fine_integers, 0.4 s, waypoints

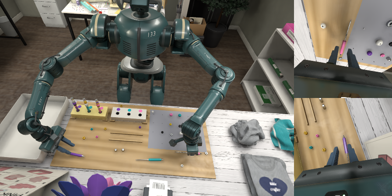R 593 -290 871, 5 52 -85, 99 -11 0, 28. L 547 301 855, 0 25 -97, -100 -1 0, 28. Base. Camera 886 74 1647, -64 -2 -77, -6 100 3
59286,-28968,87129,-20235,-18105,-5676,2849,54745,30081,85474,-20996,20781,2661,2789,0,0,0

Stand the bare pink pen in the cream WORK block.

59685,-28942,85329,-19896,-17819,-6183,2849,54745,30081,85274,-20988,20770,2677,2789,10,-8,0
